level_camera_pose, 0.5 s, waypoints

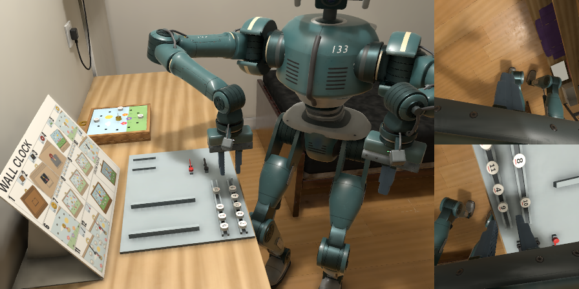R 18 610 874, 0 100 2, -99 0 -14, 31. L 352 542 692, 0 100 1, -83 0 55, 0. Base. Camera 690, -1 52 85, 100 3 0
R504652468500600502401500486031 L588636423500600501417500555000 B500500500

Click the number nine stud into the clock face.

R506664466500600500401500486031 L588635423
